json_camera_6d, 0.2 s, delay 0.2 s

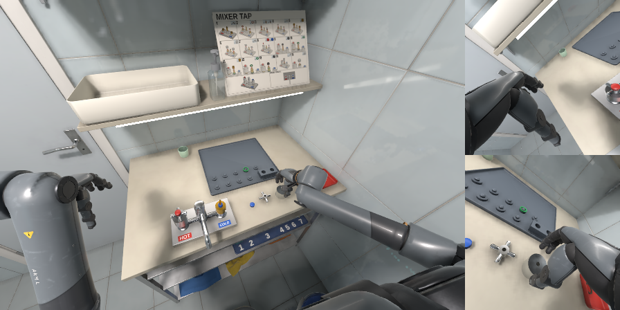R 227 146 761, -2 72 69, -17 -69 71, 61, tips 17 8 124, 27 86 125, 6 86 124, -13 40 67. L -368 131 461, 0 73 68, 26 65 -71, 96, tips 17 13 122, 29 -106 123, 6 -107 125, -18 -107 121. Base. Camera 681, 0 -73 -68
{"right": {"position": [0.227, 0.146, 0.761], "rotation": [-0.985, 0.105, -0.137, -0.172, -0.687, 0.706], "gripper": 0.061, "thumb": [0.017, 0.008, 0.124], "index": [0.027, 0.086, 0.125], "middle": [0.006, 0.086, 0.124], "ring": [-0.013, 0.040, 0.067]}, "left": {"position": [-0.368, 0.131, 0.461], "rotation": [0.964, -0.181, 0.192, 0.264, 0.654, -0.709], "gripper": 0.096, "thumb": [0.017, 0.013, 0.122], "index": [0.029, -0.106, 0.123], "middle": [0.006, -0.107, 0.125], "ring": [-0.018, -0.107, 0.121]}, "base": [0.000, 0.000, 0.000]}

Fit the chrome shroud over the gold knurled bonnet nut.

{"right": {"position": [0.227, 0.162, 0.777], "rotation": [-0.985, 0.105, -0.135, -0.170, -0.687, 0.706], "gripper": 0.066, "thumb": [0.017, 0.005, 0.124], "index": [0.028, 0.088, 0.125], "middle": [0.006, 0.088, 0.124], "ring": [-0.013, 0.040, 0.066]}, "left": {"position": [-0.368, 0.131, 0.461], "rotation": [0.964, -0.181, 0.192, 0.264, 0.654, -0.709], "gripper": 0.096, "thumb": [0.017, 0.013, 0.122], "index": [0.029, -0.106, 0.123], "middle": [0.006, -0.107, 0.125], "ring": [-0.018, -0.107, 0.121]}, "base": [0.000, 0.000, 0.000]}
